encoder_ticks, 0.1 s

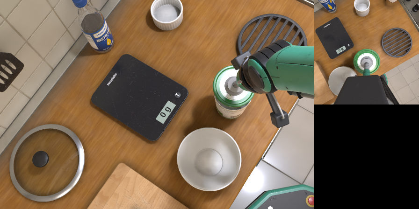R joints 71 34 13 103 1 13 0, 224 -464 142, 10 -27 -96, -94 -33 0, 0. Torso joints 913. Camera 353 -177 965, 6 -32 -95, -98 18 -12
2850,2434,2193,3223,2054,2199,2046,0,913

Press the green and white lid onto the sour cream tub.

2853,2438,2207,3234,2089,2168,2007,0,913
